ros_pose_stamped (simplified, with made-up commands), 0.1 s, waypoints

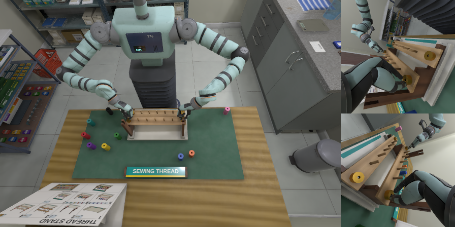R 441 -106 149, 42 -7 -91, 21 98 3, 1, tips 13 29 105, 13 49 105, 5 37 62. L 447 203 149, 40 -11 -91, 20 98 -3, 2, tips 13 -29 104, 13 -49 106, 5 -37 62. Base. Camera 830 178 913, -48 -5 -88, -1 100 -5
right_pose: {position: {x: 0.4414, y: -0.1058, z: 0.1495}, orientation: {x: 0.108, y: 0.970, z: -0.011, w: 0.217}}
right_gripper: {position: 0.0014}
right_thumb: {thumb_x: 0.0128, thumb_y: 0.0292, thumb_z: 0.1046}
right_index: {index_x: 0.0132, index_y: 0.0493, index_z: 0.1051}
right_middle: {middle_x: 0.0055, middle_y: 0.0370, middle_z: 0.0620}
left_pose: {position: {x: 0.4470, y: 0.2027, z: 0.1488}, orientation: {x: 0.094, y: 0.973, z: -0.037, w: 0.209}}
left_gripper: {position: 0.0016}
left_thumb: {thumb_x: 0.0128, thumb_y: -0.0291, thumb_z: 0.1044}
left_index: {index_x: 0.0133, index_y: -0.0495, index_z: 0.1056}
left_middle: {middle_x: 0.0054, middle_y: -0.0371, middle_z: 0.0623}
base: {forward: 0.0000, left: 0.0000, turn_left: 0.000}

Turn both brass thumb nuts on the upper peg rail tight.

right_pose: {position: {x: 0.4458, y: -0.1087, z: 0.1499}, orientation: {x: -0.165, y: 0.962, z: 0.054, w: 0.209}}
right_gripper: {position: 0.0025}
right_thumb: {thumb_x: 0.0137, thumb_y: 0.0295, thumb_z: 0.1047}
right_index: {index_x: 0.0128, index_y: 0.0493, index_z: 0.1050}
right_middle: {middle_x: 0.0054, middle_y: 0.0362, middle_z: 0.0613}
left_pose: {position: {x: 0.4467, y: 0.1990, z: 0.1479}, orientation: {x: -0.173, y: 0.962, z: 0.014, w: 0.212}}
left_gripper: {position: 0.0017}
left_thumb: {thumb_x: 0.0134, thumb_y: -0.0291, thumb_z: 0.1044}
left_index: {index_x: 0.0138, index_y: -0.0489, index_z: 0.1051}
left_middle: {middle_x: 0.0054, middle_y: -0.0370, middle_z: 0.0618}
base: {forward: 0.0001, left: -0.0003, turn_left: 0.000}
